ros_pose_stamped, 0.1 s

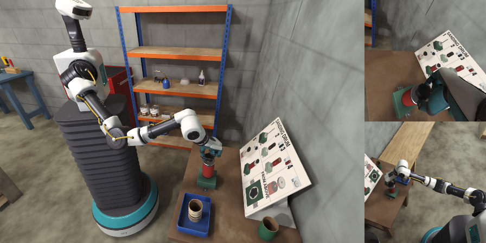R 564 -449 170, 0 0 -100, 96 27 0, 23, tips 14 20 124, 15 73 125, 6 44 70, -10 40 63, -21 40 57. Base. Camera 354 -983 717, 13 83 -54, 99 -16 -1
pose: {position: {x: 0.5637, y: -0.4488, z: 0.1697}, orientation: {x: -0.606, y: -0.796, z: 0.002, w: 0.001}}
gripper: {position: 0.0228}
thumb: {thumb_x: 0.0145, thumb_y: 0.0205, thumb_z: 0.1241}
index: {index_x: 0.0147, index_y: 0.0728, index_z: 0.1249}
middle: {middle_x: 0.0063, middle_y: 0.0436, middle_z: 0.0704}
ring: {ring_x: -0.0097, ring_y: 0.0405, ring_z: 0.0628}
little: {little_x: -0.0208, little_y: 0.0396, little_z: 0.0568}
base: {forward: 0.0000, left: 0.0000, turn_left: 0.000}

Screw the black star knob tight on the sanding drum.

pose: {position: {x: 0.5646, y: -0.4493, z: 0.1699}, orientation: {x: -0.777, y: -0.629, z: 0.002, w: 0.002}}
gripper: {position: 0.0077}
thumb: {thumb_x: 0.0185, thumb_y: 0.0491, thumb_z: 0.1161}
index: {index_x: 0.0189, index_y: 0.0439, index_z: 0.1160}
middle: {middle_x: 0.0064, middle_y: 0.0436, middle_z: 0.0681}
ring: {ring_x: -0.0097, ring_y: 0.0405, ring_z: 0.0601}
little: {little_x: -0.0203, little_y: 0.0395, little_z: 0.0545}
base: {forward: 0.0000, left: -0.0001, turn_left: 0.000}
